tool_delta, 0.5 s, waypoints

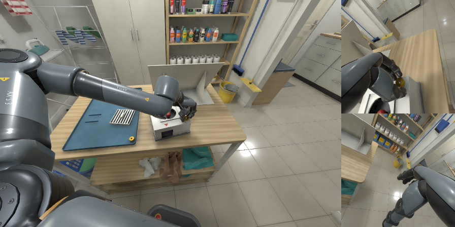R 488 140 133, 0 100 1, 25 -1 97, 96, tips 17 -13 122, 29 106 123, 6 107 125, -18 107 121. L 77 402 373, 0 100 -1, -75 -1 -66, 28, tips 17 -24 123, 25 -68 124, 6 -69 124, -13 -41 62. Base. Head 15 45. Camera 511, 0 71 70, 100 0 0

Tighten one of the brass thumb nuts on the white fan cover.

R499500500t500500500i500500500m500500500r500500500 L499497500501501391501t500501500i500499501m500500500r500500504 B500500500
